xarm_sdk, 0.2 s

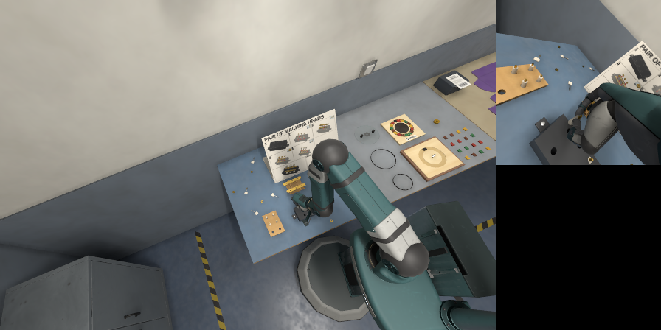R 256 -315 69, 0 0 -100, 49 -87 0, 0, tips 18 35 106, 20 55 108, 7 45 62. Base. Camera 409 46 1205, 6 -50 -87, -98 12 -13
arm.set_servo_cartesian([256.2, -315.0, 69.1, -179.9, -0.3, 29.2])
arm.set_gripper_position(2)
arm.move_thumb(17.7, 34.7, 106.0)
arm.move_index(19.7, 54.9, 108.1)
arm.move_middle(6.7, 45.0, 62.5)
base.move(0.0, 0.0, 0.0)

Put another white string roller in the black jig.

arm.set_servo_cartesian([217.8, -326.0, 66.1, -179.9, 0.0, 23.2])
arm.set_gripper_position(0)
arm.move_thumb(18.0, 39.1, 103.7)
arm.move_index(20.0, 49.4, 105.4)
arm.move_middle(6.7, 45.1, 62.4)
